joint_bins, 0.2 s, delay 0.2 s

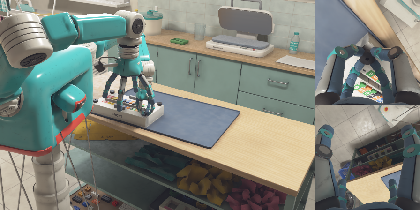R joints 129 58 -95 102 -50 87 154, 391 -150 367, 0 0 -100, 0 100 0, 126, tips 0 -73 123, 72 0 123, 0 72 123, -72 0 123. L joints 76 94 -95 138 -99 64 -43, 297 357 78, 1 0 -100, -24 -97 0, 19, tips 0 16 123, 16 0 122, 0 -16 122, -16 0 122. Torso joints 448. Base. Camera 695 -1026 756, -22 89 -40, 97 25 4

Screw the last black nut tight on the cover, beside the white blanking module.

128 128 128 128 128 128 128 255 128 128 128 128 128 128 128 128 128 128 128 128 126 129 130 128 127 128 43 8 128 128 128 128 128 128 128 128 128 128 128 128 128 128 128 128
